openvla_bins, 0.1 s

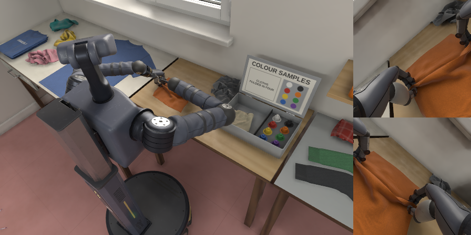R 59 -110 1418, 10 65 76, 58 -65 48, 0, tips 17 44 121, 24 59 125, 6 57 124, -10 43 56, -22 42 51. L -97 -199 1521, 14 66 74, -69 60 -41, 0, tips 17 -43 121, 23 -58 125, 6 -57 124, -10 -42 56, -22 -42 51. Base. Camera 1006, -11 -66 -75

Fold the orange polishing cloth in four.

128 126 125 128 128 128 0 128 128 128 128 128 128 128 128 128 128 128 128 128 128 128 128 126 125 128 128 128 0 128 128 128 128 128 128 128 128 128 128 128 128 128 128 128 128 128 128
